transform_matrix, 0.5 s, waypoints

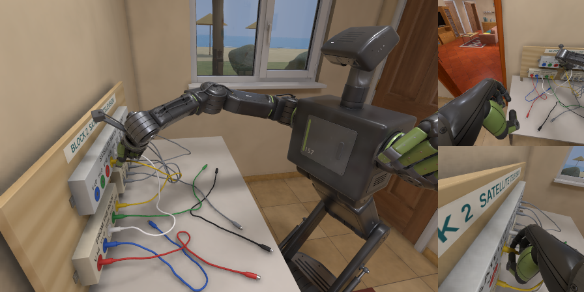R 666 -295 205, 45 -18 -87, -35 -94 1, 0, tips 15 39 106, 18 60 109, 6 45 63, -10 43 56, -22 42 51. L 321 237 410, 6 -58 -82, -100 -10 0, 10, tips 17 -29 107, 18 -65 108, 6 -44 74, -10 -40 66, -21 -39 60. Base. Camera 693 367 574, -45 -77 -45, -87 49 3
right matrix: 0.819 -0.352 0.453 0.666 -0.301 -0.936 -0.182 -0.295 0.488 0.013 -0.873 0.205; gripper: 0.000; thumb: 0.015 0.039 0.106; index: 0.018 0.060 0.109; middle: 0.006 0.045 0.063; ring: -0.010 0.043 0.056; little: -0.022 0.042 0.051
left matrix: 0.078 -0.995 0.056 0.321 -0.812 -0.095 -0.575 0.237 0.578 0.000 -0.816 0.410; gripper: 0.010; thumb: 0.017 -0.029 0.107; index: 0.018 -0.065 0.108; middle: 0.006 -0.044 0.074; ring: -0.010 -0.040 0.066; little: -0.021 -0.039 0.060
base: 0.000 0.000 0.000

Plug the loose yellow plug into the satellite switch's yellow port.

right matrix: 0.831 -0.291 0.473 0.640 -0.244 -0.957 -0.160 -0.284 0.499 0.017 -0.866 0.234; gripper: 0.012; thumb: 0.017 0.029 0.106; index: 0.018 0.066 0.107; middle: 0.006 0.044 0.069; ring: -0.010 0.042 0.060; little: -0.022 0.041 0.054
left matrix: 0.078 -0.995 0.055 0.322 -0.812 -0.095 -0.575 0.238 0.578 0.000 -0.816 0.409; thumb: 0.017 -0.030 0.107; index: 0.018 -0.064 0.108; ring: -0.010 -0.040 0.065; little: -0.021 -0.039 0.059
